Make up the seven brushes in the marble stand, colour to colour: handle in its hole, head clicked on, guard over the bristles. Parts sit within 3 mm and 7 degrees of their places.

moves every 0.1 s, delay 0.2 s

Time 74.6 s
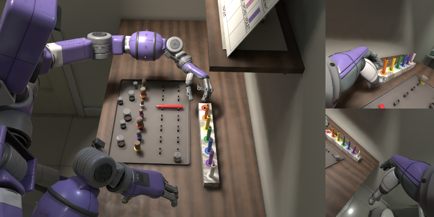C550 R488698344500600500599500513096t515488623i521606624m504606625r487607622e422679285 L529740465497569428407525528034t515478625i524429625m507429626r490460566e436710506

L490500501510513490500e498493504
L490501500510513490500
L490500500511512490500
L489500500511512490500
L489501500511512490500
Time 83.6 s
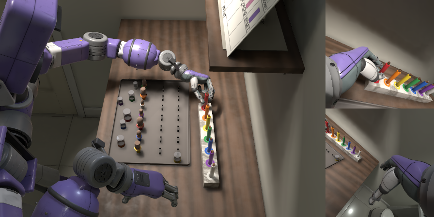C550 R488698344500600500599500513096t515488623i521606624m504606625r487607622e422679285 L538745466525543413404503474008t515467625i523444625m506444625r489457556e430714509

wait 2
L500500500t500492498i500503499m500505498
L500501500t501500500i500501500m500501500
Lt500501500i500499500m500499500
L500500501t500501500i500498500m500498500
L500499501t500501500i500497500m500497500
L499498502t500502500i500497500m500497500
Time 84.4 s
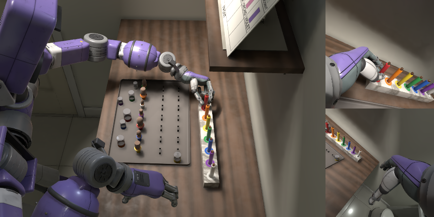C550 R488698344500600500599500513096t515488623i521606624m504606625r487607622e422679285 L538746466525543413404503474011t515469625i523443626m506444626r489457556e430715509

L496495506501501500500t500507500i500491500m500490500r500502504
L491493511503502500500t500508500i500489500m500489500r500501505
L482491516506503500500t500505500r501501505
L474490519510504500500r501501505
L469489517514505500500r501501504
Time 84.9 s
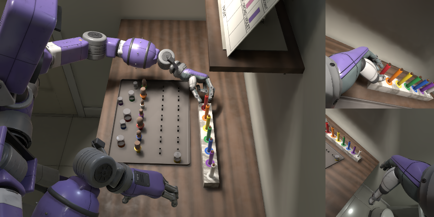C550 R488698344500600500599500513096t515488623i521606624m504606625r487607622e422679285 L535744470523546414403503476028t515476625i523432625m506432626r489458560e426712514

L467488513516506500500r500501504
L469489508516507501500
L472490503517508501500e484473514
L475490500517508501500e486474511
L476492498517507501500
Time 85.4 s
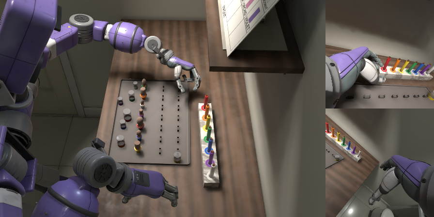C550 R488698345500600500599500513096t515488623i521606624m504606625r487607622e422679285 L520739477516565425401508485032t515477625i523430626m506430626r490459565e416701523

L477494496517507501500
L477495495517507501500
L478496494517507500500
L477497493517508500500
L476499493517507501500
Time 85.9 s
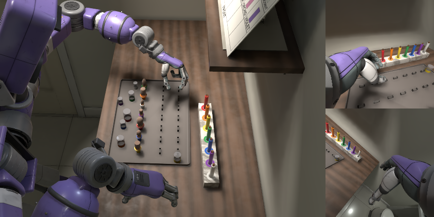C550 R488698344500600500599500513096t515488623i521606624m504606625r487607622e422679285 L507736477507585448400509501032t515477625i523430626m506430626r490459566e409690528

L474501492517507501500
L472503492517507501500
L468507491517507501500
L466512492515506500500
L464516492514506500500
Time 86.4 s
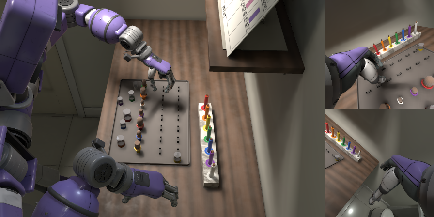C550 R488698344500600500599500513096t515488623i521606624m504606625r487607622e422679285 L493737474502597477401506516032t515477625i523430626m506430626r490459566e404687529

L471516495510505501500e490499503
L479514497507503501500
R500500500 L490508499
L496504500
hold
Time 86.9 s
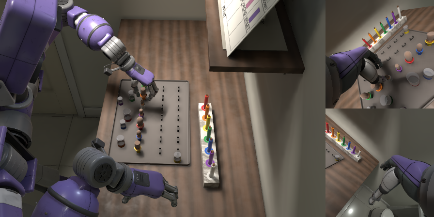C550 R488698344500600500599500513096t515488623i521606624m504606625r487607622e422679285 L476744472501600500403501526032t515477625i523430626m506430626r490459566e399687531

hold
L500510499t500495500i500503500m500503500
L500520499500501501500t500493500i500505500m500506500
L500524500t500493500i500505500
L500520500500500500500t500494500i500506500m500506500
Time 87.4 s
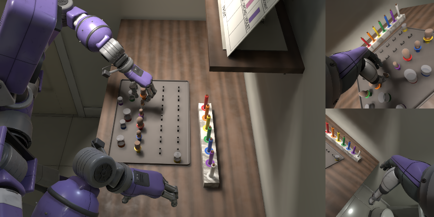C550 R488698344500600500599500513096t515488623i521606624m504606625r487607622e422679285 L476746472500600500403501526031t515476625i523430626m506431626r490459566e399688531

L499512500t500494500i500506500m500506500
Lt500494500i500506500m500506500
Lt500499500i500506500m500506500
Lt500500499i500506500m500506500
Li500506500m500501499
